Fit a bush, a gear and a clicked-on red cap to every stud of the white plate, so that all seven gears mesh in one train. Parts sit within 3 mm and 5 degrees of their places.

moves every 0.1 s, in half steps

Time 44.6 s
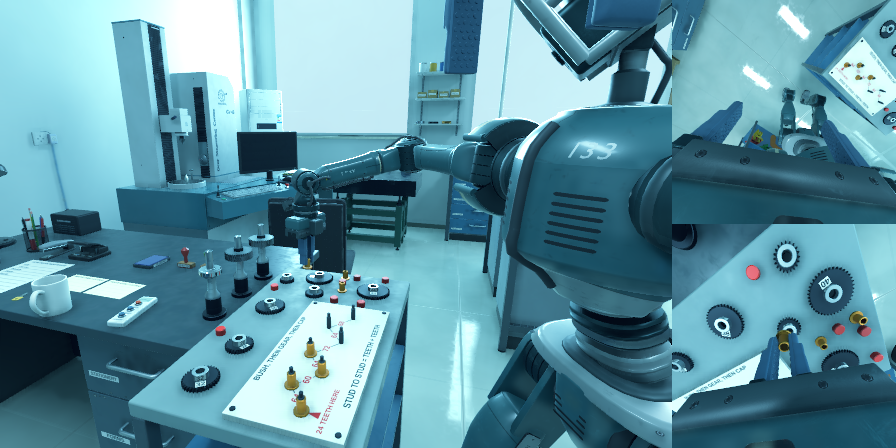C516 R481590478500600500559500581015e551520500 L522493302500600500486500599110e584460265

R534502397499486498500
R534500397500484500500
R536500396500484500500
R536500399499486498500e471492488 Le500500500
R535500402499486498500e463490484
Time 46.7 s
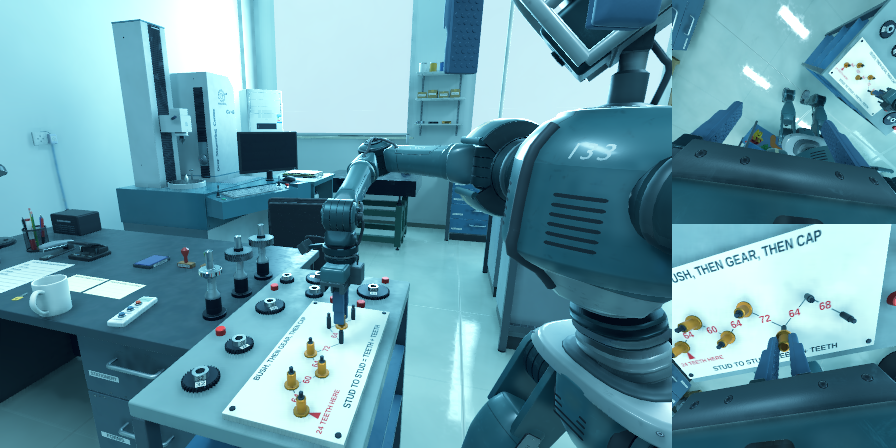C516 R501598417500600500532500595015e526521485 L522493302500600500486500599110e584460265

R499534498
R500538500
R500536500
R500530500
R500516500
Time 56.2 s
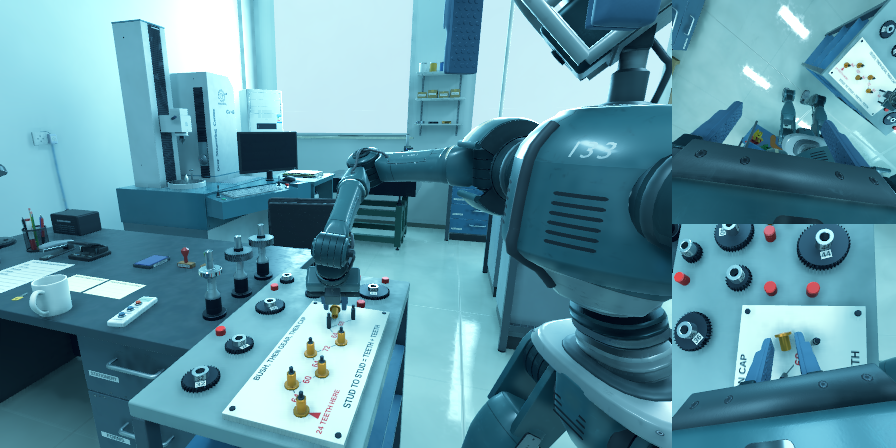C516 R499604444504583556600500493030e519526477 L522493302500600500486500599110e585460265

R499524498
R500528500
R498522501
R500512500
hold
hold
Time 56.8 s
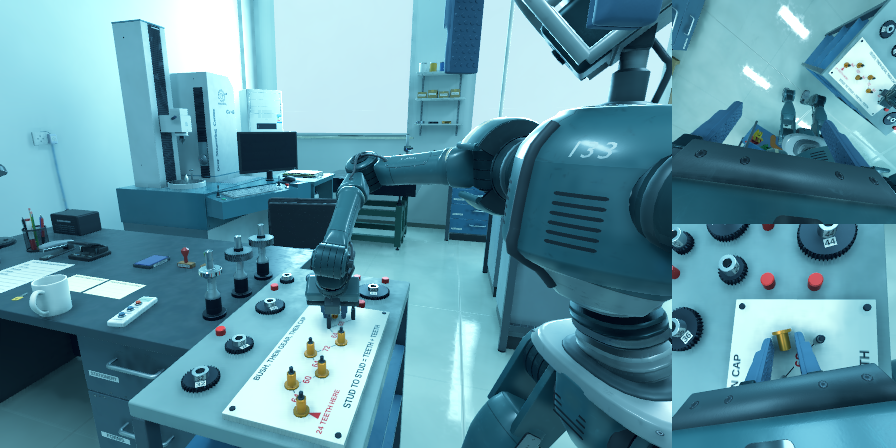C516 R499609444504582556600500493030e518529476 L522493302500600500486500599110e585460265

R500504500500500500470
hold
hold
hold
hold
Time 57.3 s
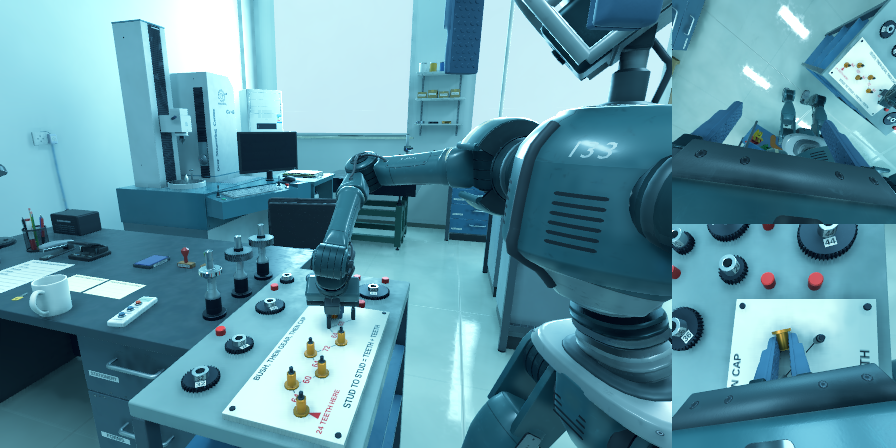C516 R499609444503582557600500493015e518529476 L522493302500600500486500599110e585460265

hold
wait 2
R500480500
R500460500499498498500
R497460502491492494500
R495472503483488490500
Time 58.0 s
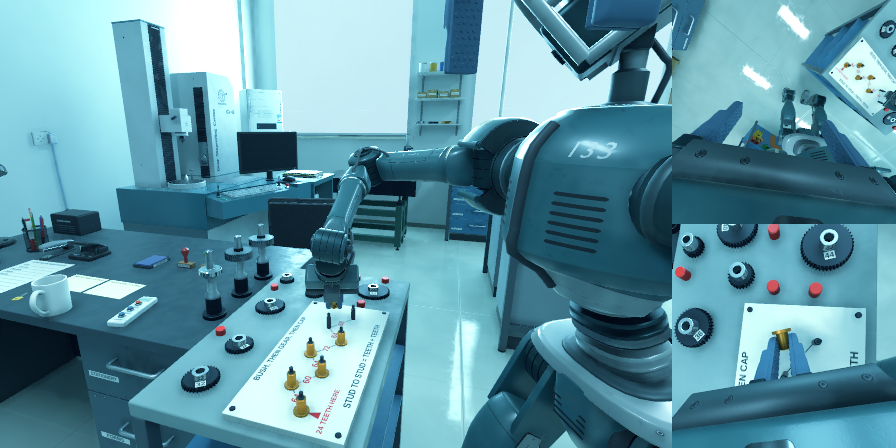C516 R498602444504585553600497497015e520526478 L522493302500600500486500599110e585460265

R497488502478484486500
R496498501477480484500
R497502499476480482500
R497502499476482482500
R496502501476482485500
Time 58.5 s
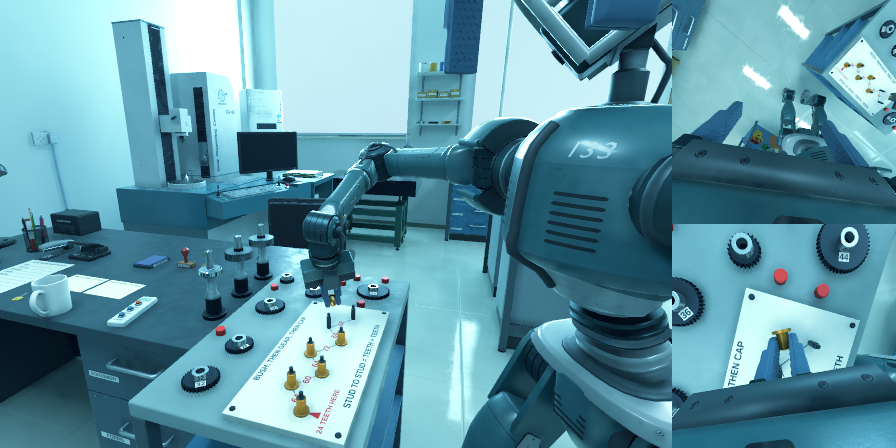C516 R497601444510593536598484515015e527524485 L522493302500600500486500599110e585460265

R496502501474480483500
R496502501474480483500
R497502499477480484500
R498500501476480482500
R498500501476480482500
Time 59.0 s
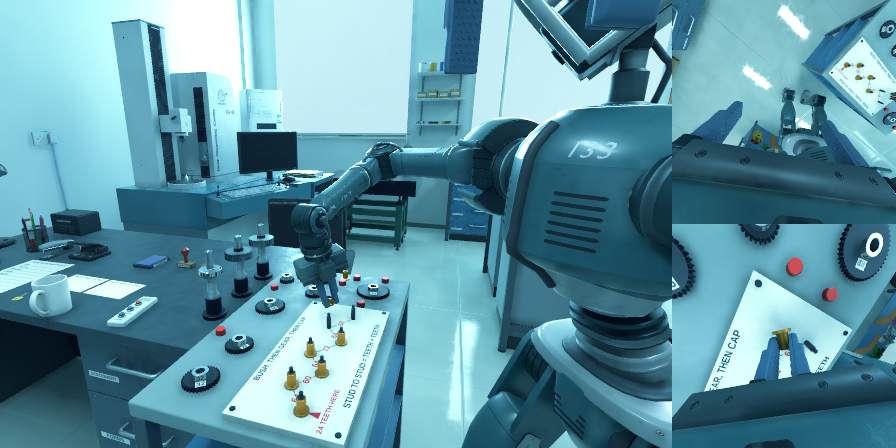C516 R496602445522597513588475540015e532524489 L522493302500600500486500599110e585460265

R498502501474480483500
R498502501474480483500
R497500502477480484500
R497498502477480484500
R498498501476480482500e495500496
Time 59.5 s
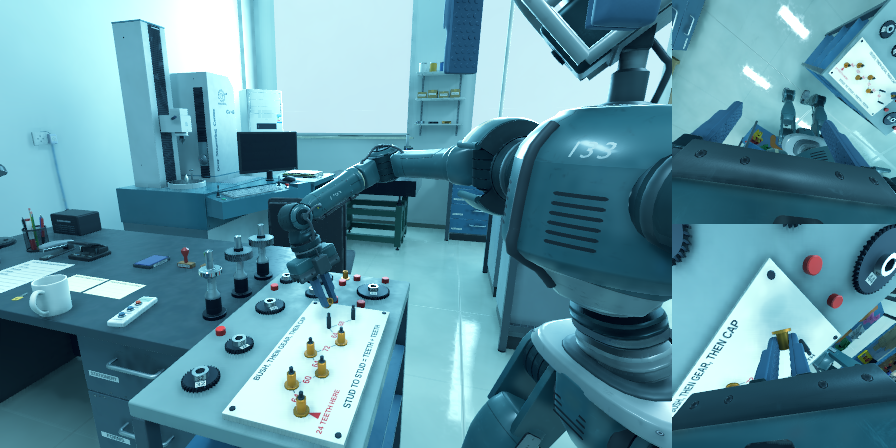C516 R496602445534594498576474560015e532525490 L522493302500600500486500599110e585460265

R498498501474480483500
R498498501474480483500
R499500503476480482500
R499500503477480484500
R498498504476480485500
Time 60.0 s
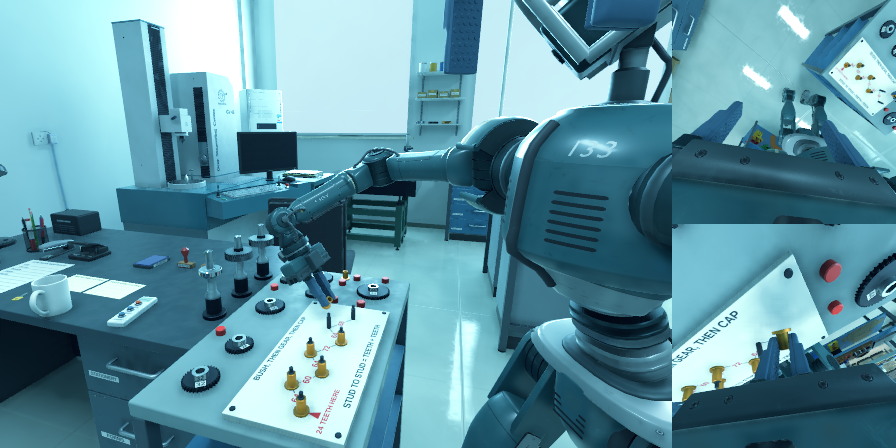C516 R495601446552584483557481580015e529527487 L522493302500600500486500599110e585460265

R498496504476480482500
R499496503476480482500
R501498502476480482500
R501498502476480482500
R499498503477482484500
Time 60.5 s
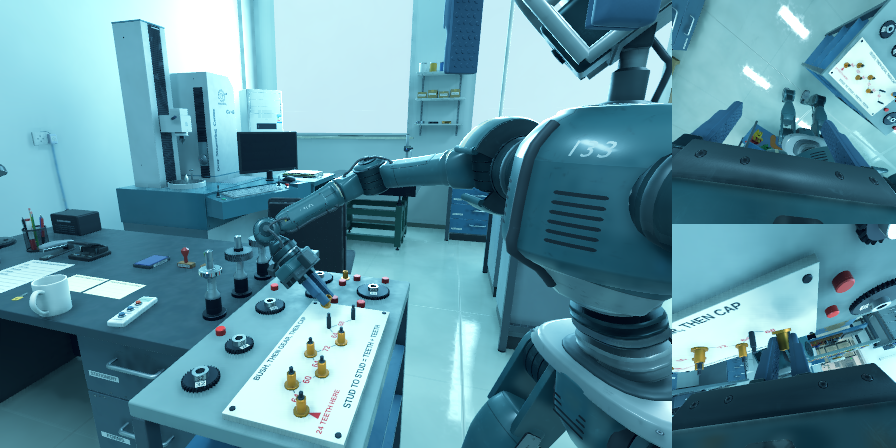C516 R495600446569569477538493592015e523532481 L522493302500600500486500599110e585460265

R501502504478482486500
R499516506486488490500
R496528505494494494500
R498526504
R498518501
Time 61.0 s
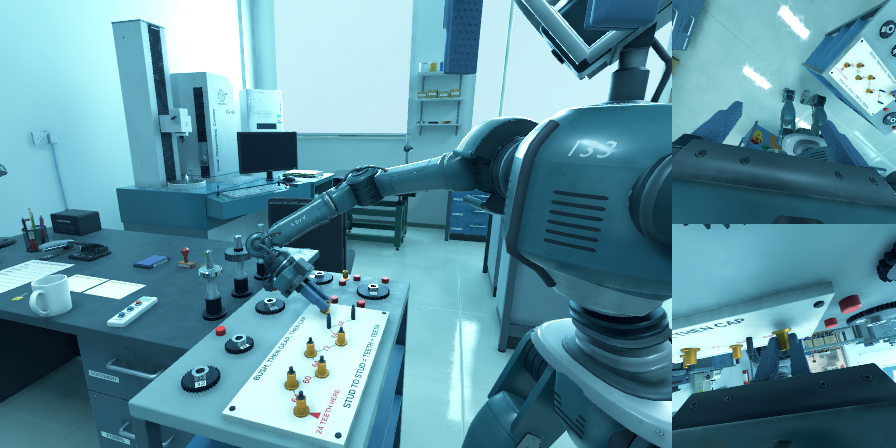C516 R495605447575562476531500595015e519537475 L522493302500600500486500599110e585460265

R500510500
hold
hold
R500500500
hold
hold
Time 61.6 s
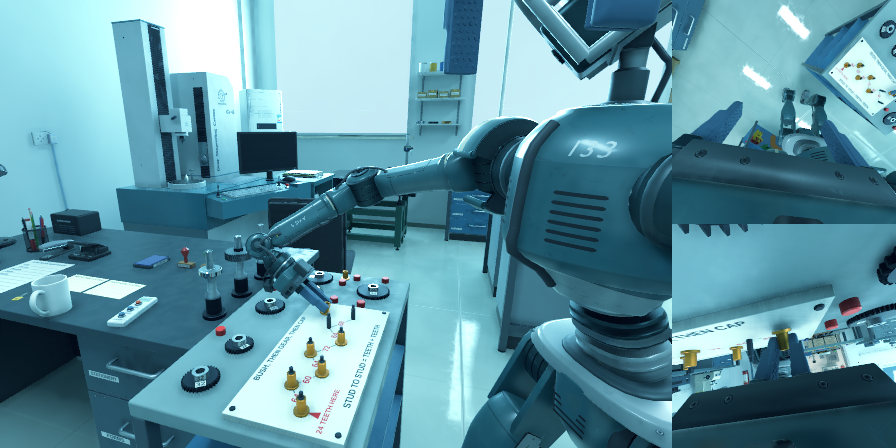C516 R495606447575562476531500595015e519538474 L522493302500600500486500599110e585460265

hold
R500500500500500500515
hold
hold
hold
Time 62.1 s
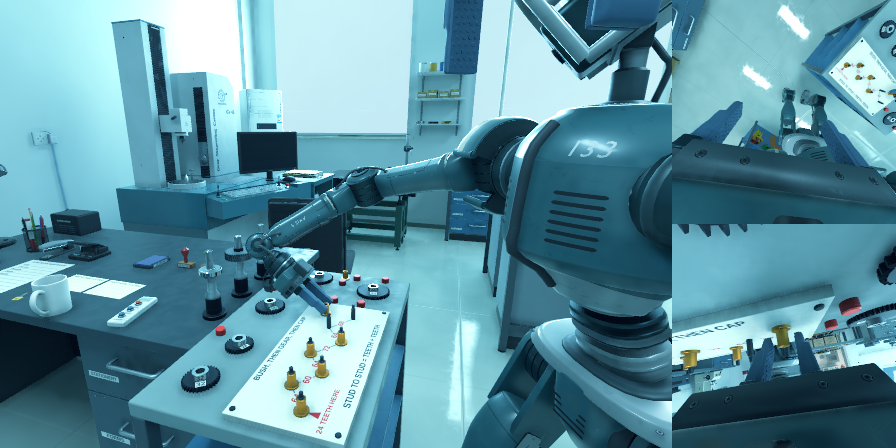C516 R495606448575562476531500595030e519537474 L522493302500600500486500599110e585460265

hold
R502488499
R504472499499500503500
R503476501503500512500
R498490501508500523500
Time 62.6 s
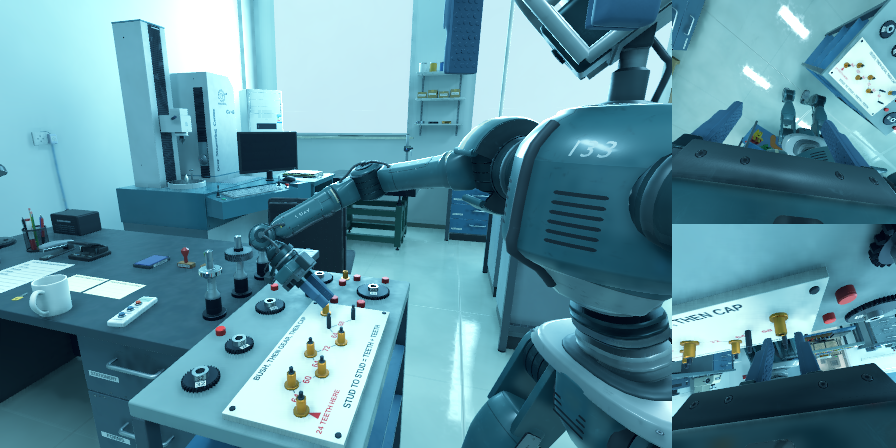C516 R495602447571567478531500595030e521534478 L522493302500600500486500599110e585460265

R498498501509500528500
R497498499508500530500
R499498498510500532500
R500496500510500532500
R499496503508500530500
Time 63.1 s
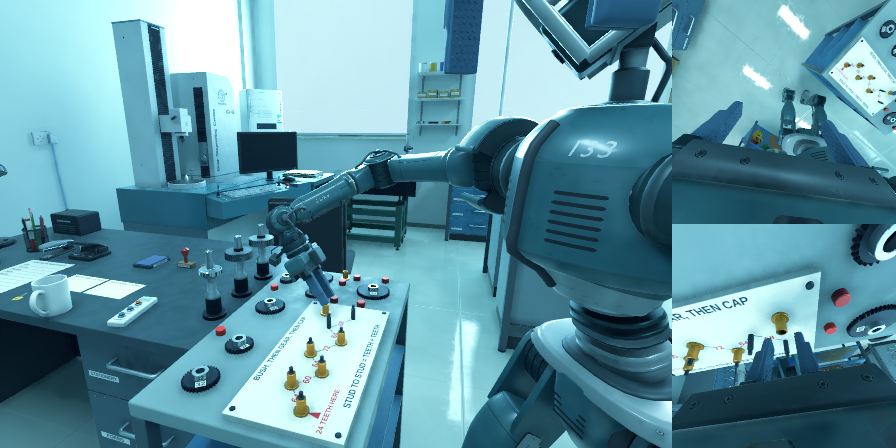C516 R495601447547587485531500595030e530528488 L522493302500600500486500599110e585460265

R498498501508502530500
R498498501510502529500
R500496500510500529500
R497494499508500530500
R498494501508500530500
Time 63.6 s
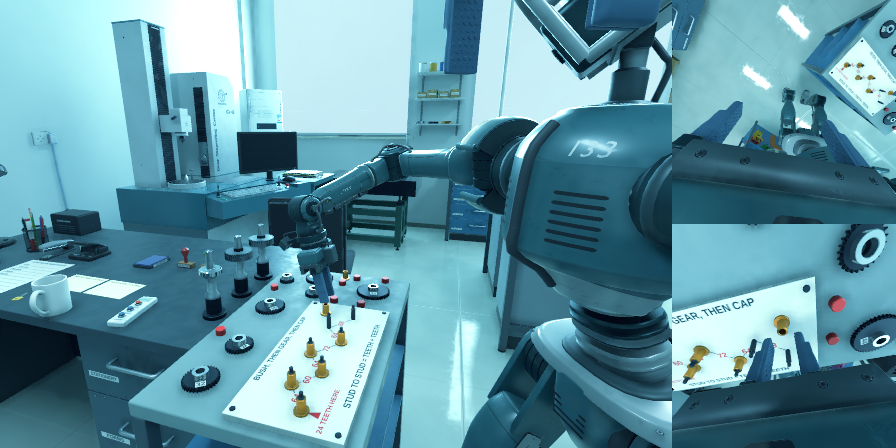C516 R494600448520598493531500595030e540525494 L522493302500600500486500599110e585460265

R498496501510500529500
R496498501509500528500
R497498499507500522500
R502498499503500512500
R503502501502500506500
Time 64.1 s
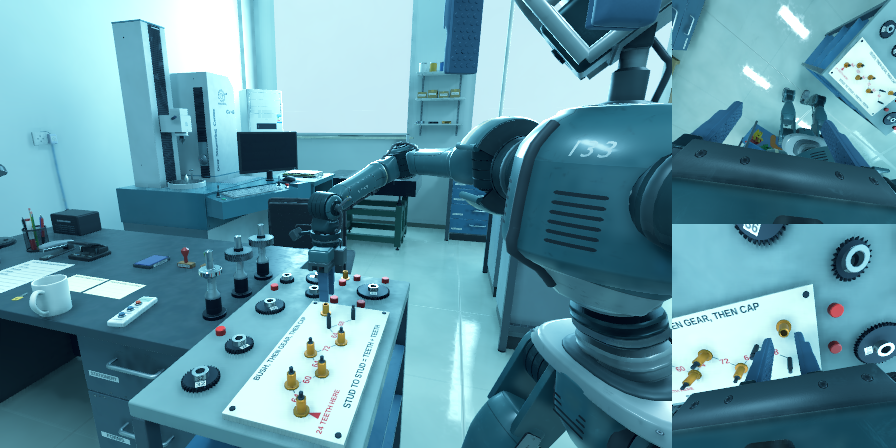C516 R494599448500600500531500595030e546524497 L522493302500600500486500599110e585460265

R501506502
R500506500
hold
hold
R496504501
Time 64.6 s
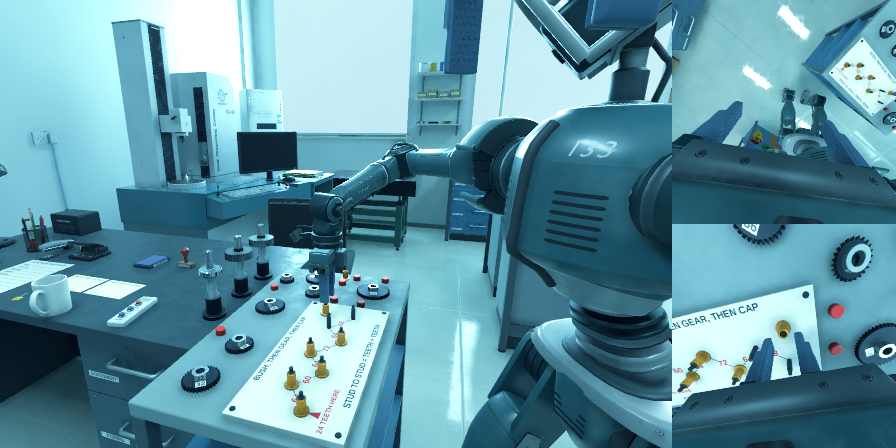C516 R494600448500600500531500595030e546524497 L522493302500600500486500599110e585460265

R492506503
R494508502
R498508501
hold
hold
hold
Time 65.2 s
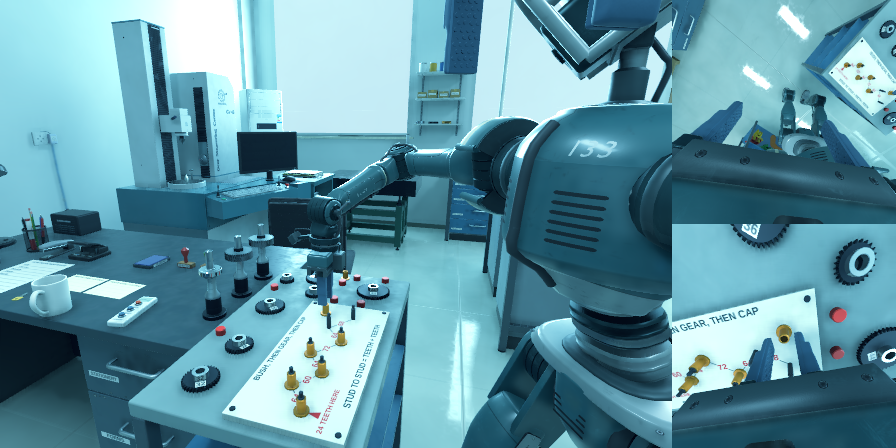C516 R493602448500600500531500595030e545525497 L522493302500600500486500599110e585460265

R500512500
R502522499
R502522499
R500518500
hold
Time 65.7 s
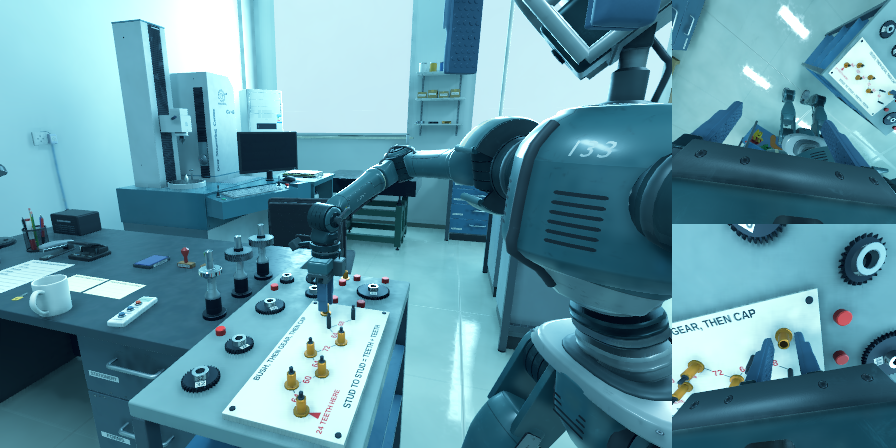C516 R493606448500600500531500595030e544526497 L522493302500600500486500599110e585460265

hold
R499500498
R499500498500500500470
hold
hold
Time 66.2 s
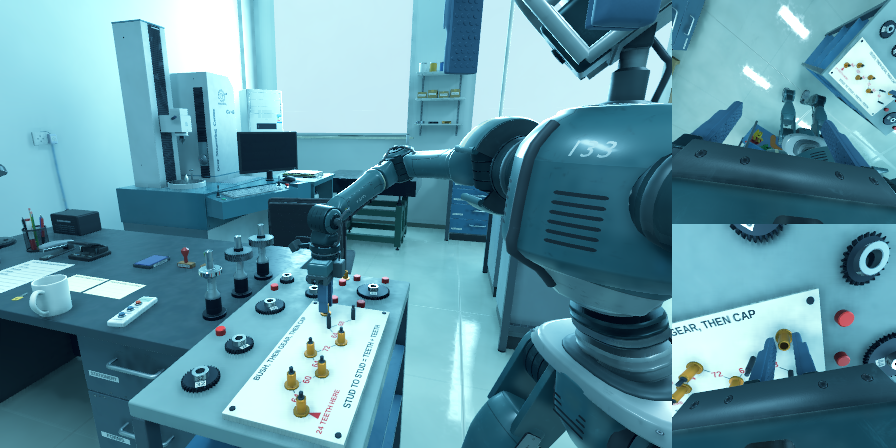C516 R493607448500600500531500595019e544526496 L522493302500600500486500599110e585460265

hold
hold
hold
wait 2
R502472499
R502442492
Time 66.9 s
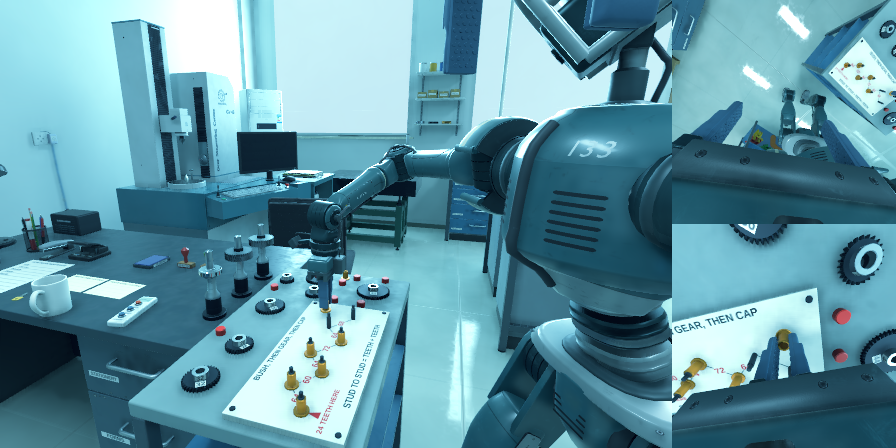C516 R493602448500600500531500595015e544525497 L522493302500600500486500599110e585460265

R504426466e492478498
R507430439
R509464431
R507502439
R503518462
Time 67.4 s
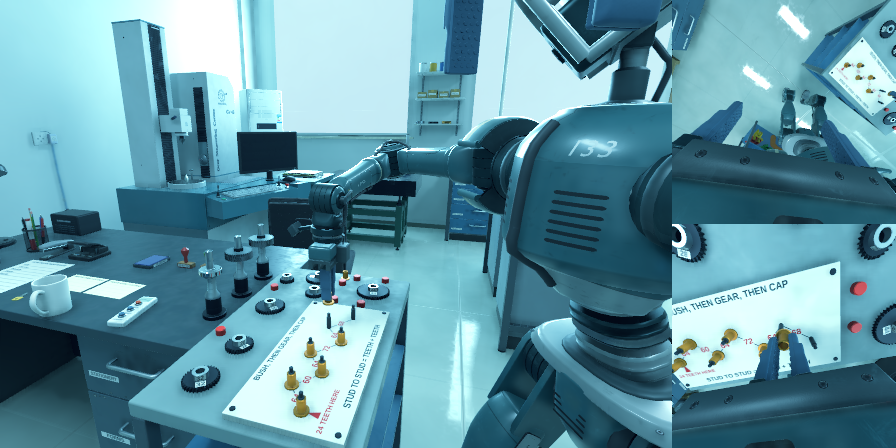C516 R495593433500600500531500595015e537523493 L522493302500600500486500599110e585460265

R501520487
R500516500
R501510502
R500506500
hold
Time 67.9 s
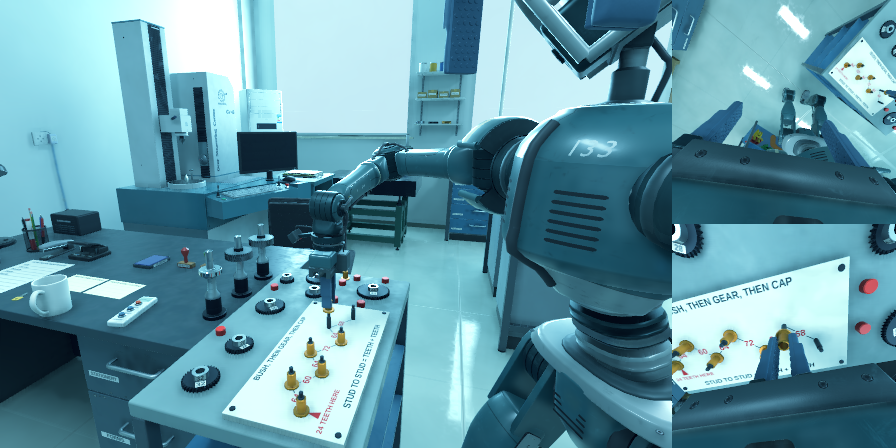C516 R495596432500600500531500595015e536524492 L522493302500600500486500599110e585460265

hold
hold
R500512500
R500524500
R500534500
R502538499
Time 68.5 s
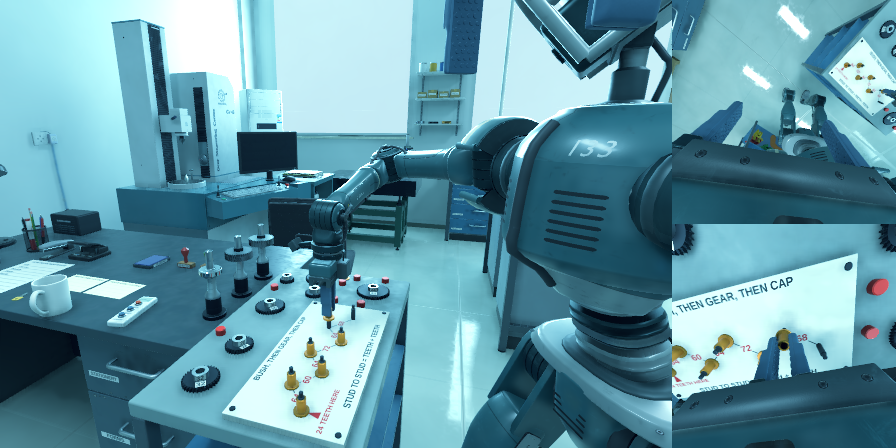C516 R495602432500600500531500595015e535526492 L522493302500600500486500599110e585460265

R500536500
R499530498
R500518500
hold
hold
R500500500
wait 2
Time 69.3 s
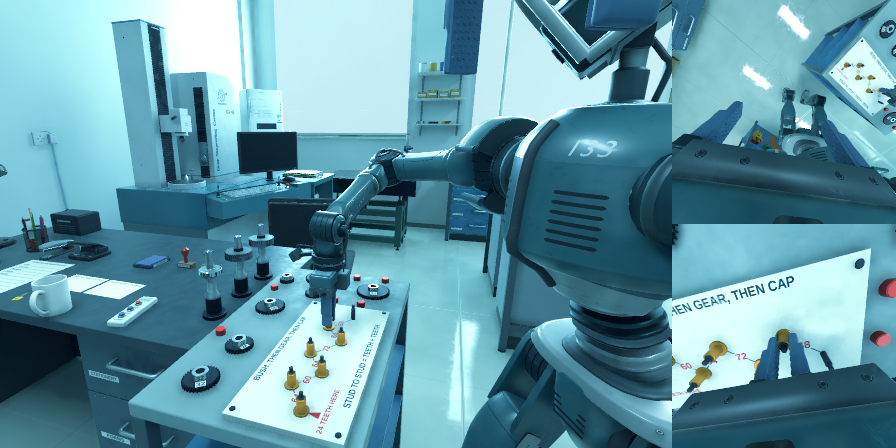C516 R495607432500600500531500595015e534528491 L522493302500600500486500599110e585460265

hold
R500500500500500500510
R500500500500500500508
hold
hold
R500492500
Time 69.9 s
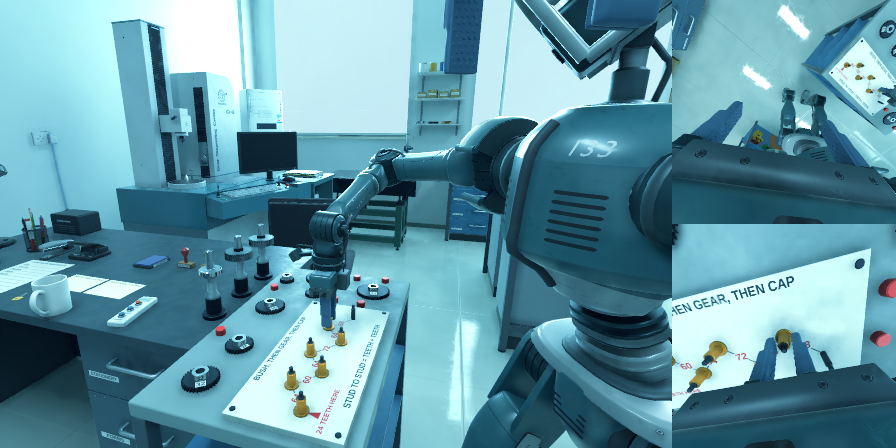C516 R495607432500600500531500595023e534528491 L522493302500600500486500599110e585460265

R500472500
R502456511500504500507
R506454537500508500500
R510462565500514500500
R513480588500520500500
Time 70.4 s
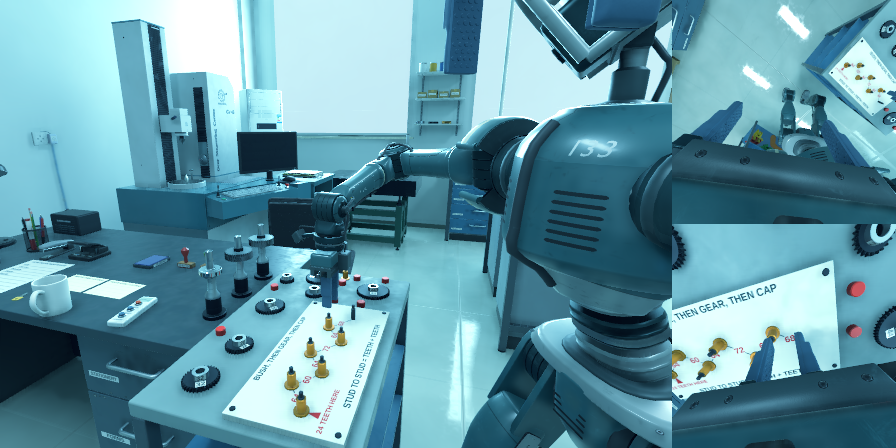C516 R496597440500600500537500593030e543524496 L522493302500600500486500599110e585460265

R514496599500524500500
R516502605500526500500
R517500604500524500500
R516500603500524500500
R514500604500524500500
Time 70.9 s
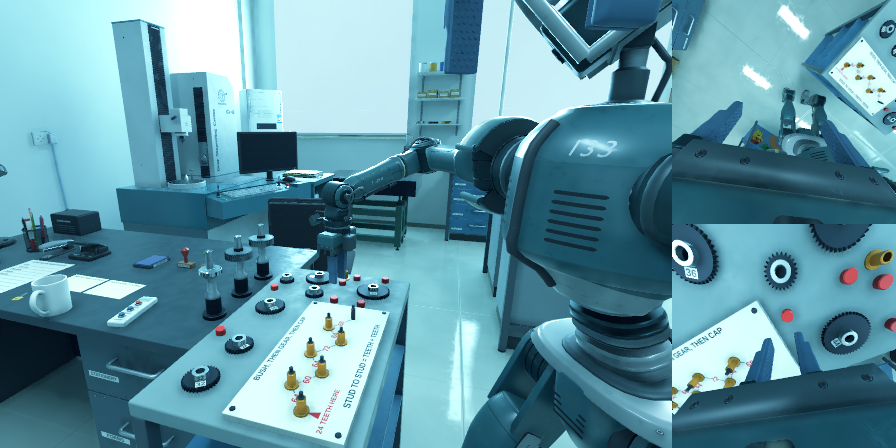C516 R501596468500600500557501582030e564521503 L522493302500600500486500599110e585460265

R514502604500524500500
R515502601502528499500
R515504594502532499500e534498504
R513510588500528500500e526500502
R513518583500518500500e518500502
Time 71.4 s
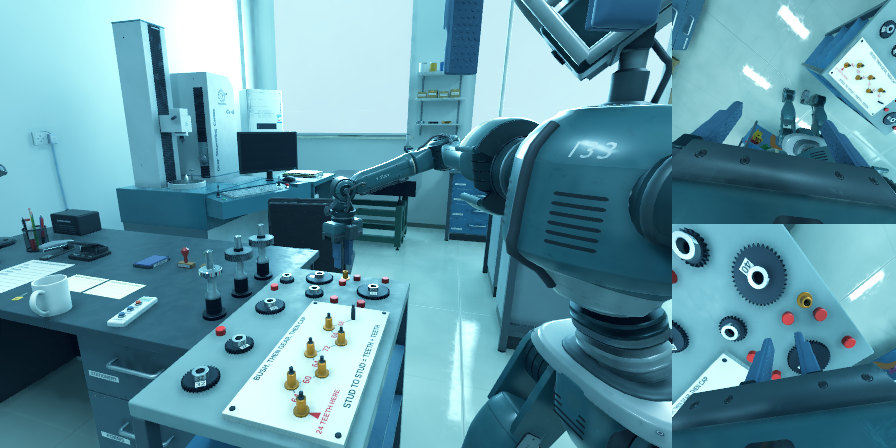C516 R505597495500600499577500564030e576519504 L522493302500600500486500599110e585460265

R511526574500510500500e508500502
R508532548e498502501
R503528522
R500520507
R500510500
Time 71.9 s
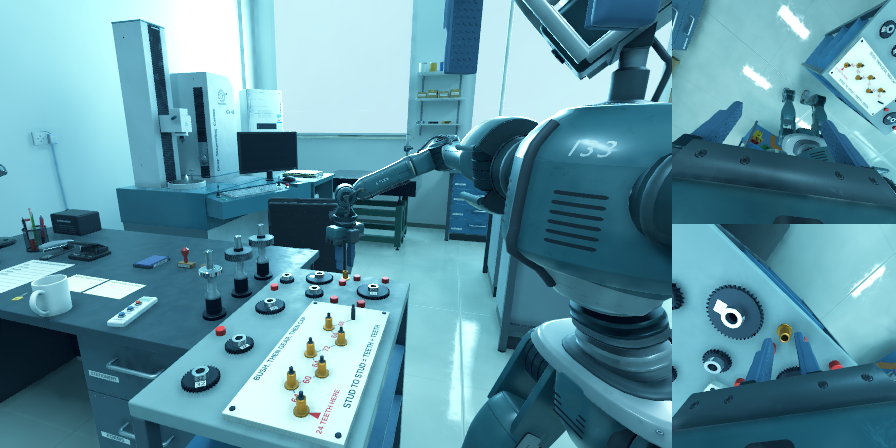C516 R507604506500600499579501561030e576519504 L522493302500600500486500599110e585460265

hold
hold
R500512500
R503522501
R502522499
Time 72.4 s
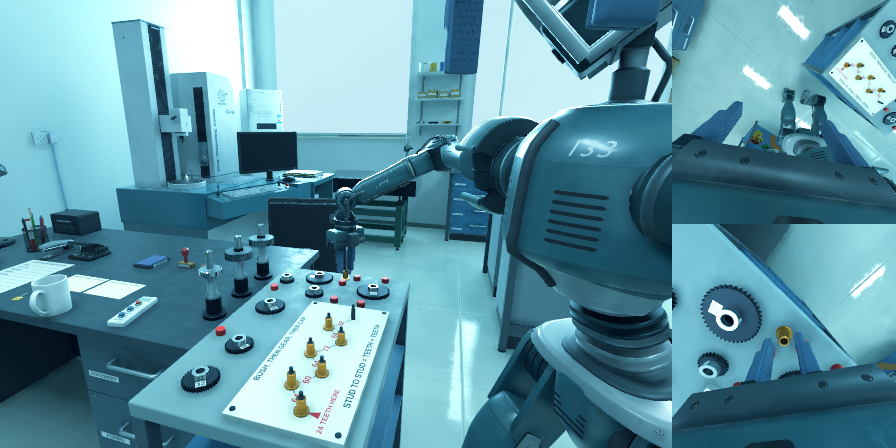C516 R508607506500600499579500561030e575519504 L522493302500600500486500599110e585460265

R500518500
R500512500
hold
hold
R500498500500500500470
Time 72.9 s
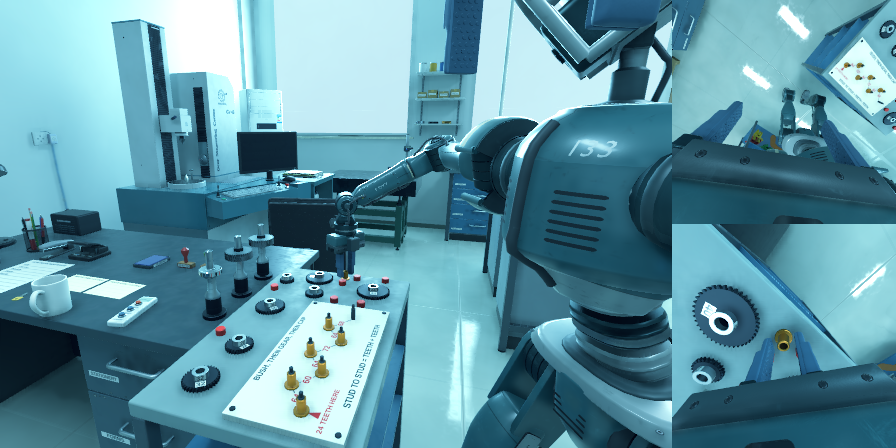C516 R508610506500600499579500561030e573520504 L522493302500600500486500599110e585460265

hold
hold
hold
hold
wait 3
R499476498
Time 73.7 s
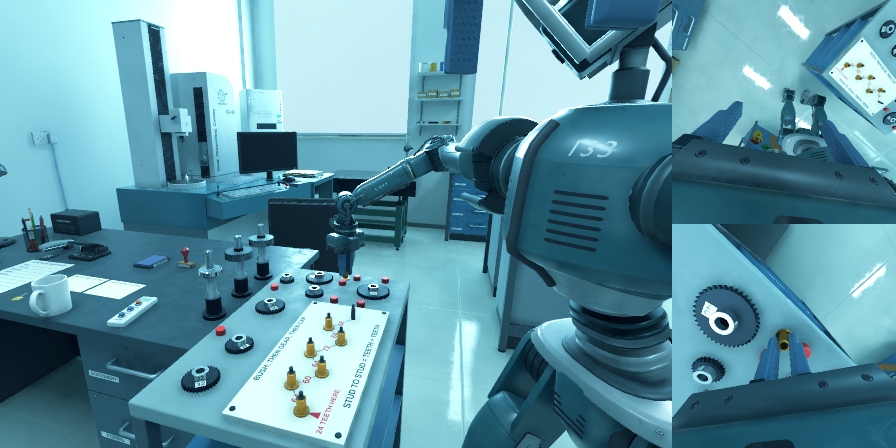C516 R508610506500600499579500561015e574520504 L522493302500600500486500599110e585460265

R500450493
R502432470
R503426447502498499500
R503440433502488499500
R503464426500476500500
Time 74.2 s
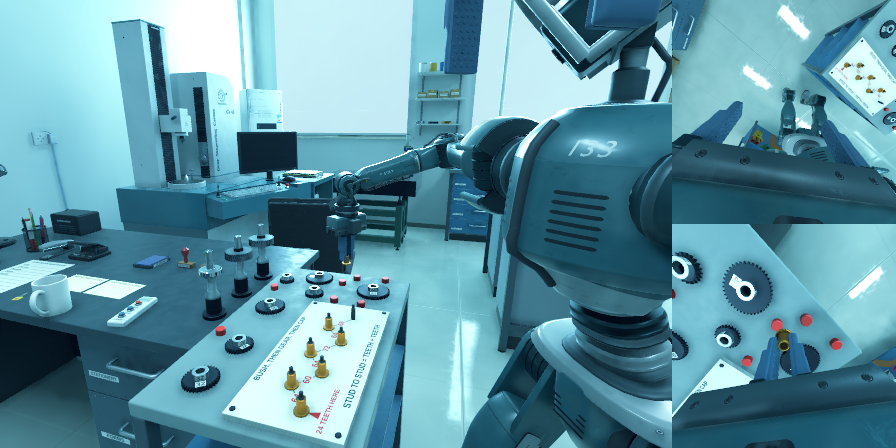C516 R508593496500600501577500564015e579518504 L522493302500600500486500599110e585460265

R502482414500468500500e492508503
R503490404499466498500
R502494395497468499500
R505498393498470501500
R503500394500468500500
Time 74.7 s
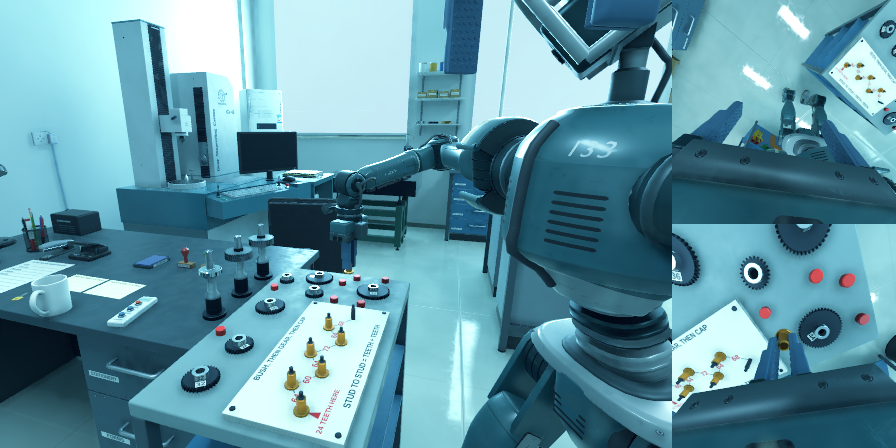C516 R509590469500600500554500584015e573519504 L522493302500600500486500599110e585460265

R503502401499466498500
R503502408499468498500
R503504418500474500500
R504510430498484501500
R504514445
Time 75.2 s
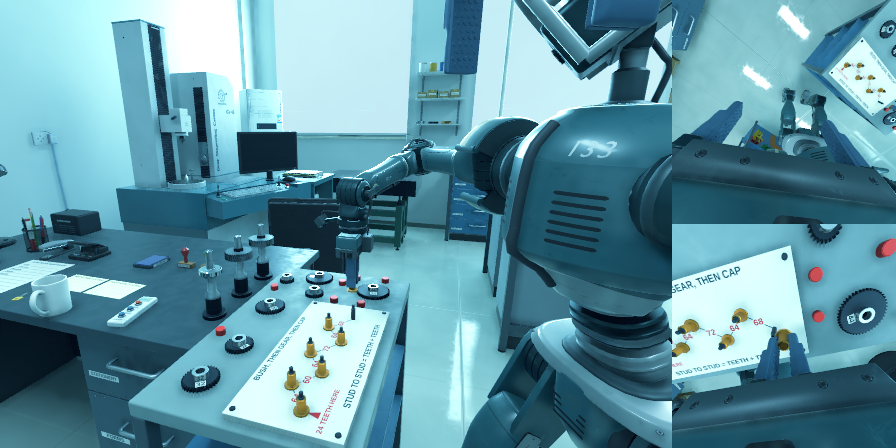C516 R509592446500600500531500595015e557522501 L522493302500600500486500599110e585460265

R500518468
R501518490
R500514500
R498510501
hold
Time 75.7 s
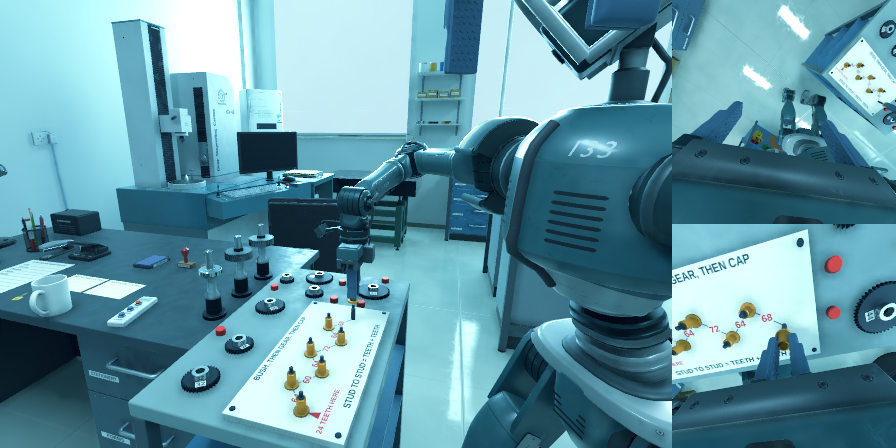C516 R509596441500600500531500595015e553524500 L522493302500600500486500599110e585460265

hold
hold
R501508502
R501516502
R500524500e492498498
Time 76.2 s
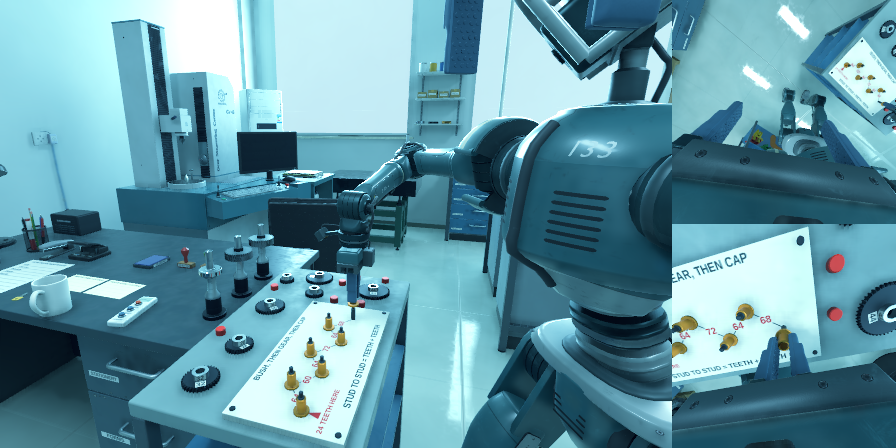C516 R509598442500600500531500595015e552524500 L522493302500600500486500599110e585460265

R499528498
R500530500
R500532500
R500528500
R500522500
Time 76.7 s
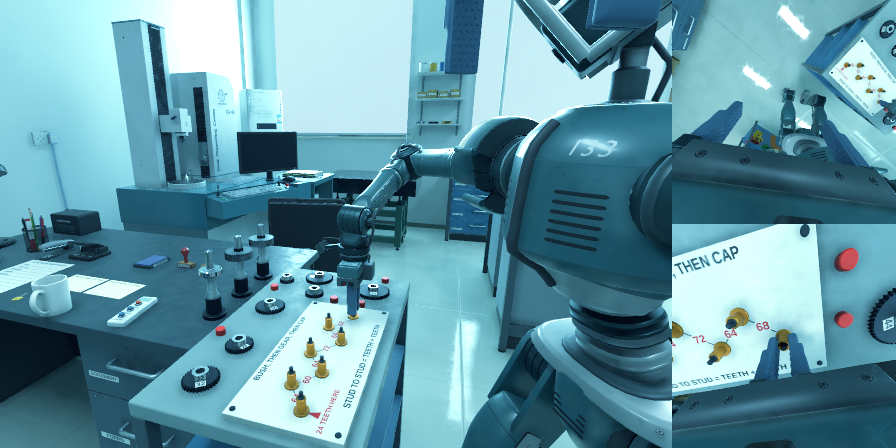C516 R509606442500600500531500595015e550525499 L522493302500600500486500599110e585459265

R500514500
hold
hold
R500500500
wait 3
R500500500500500500510
R500500500500500500508
hold
hold
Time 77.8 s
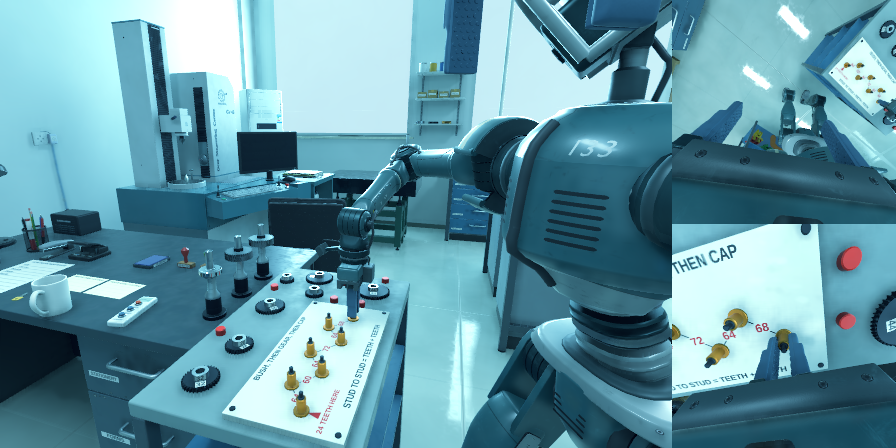C516 R509607442500600500531500595015e550526499 L522493302500600500486500599110e585459265

hold
hold
R500492500
R500472500
R492458513500500500521
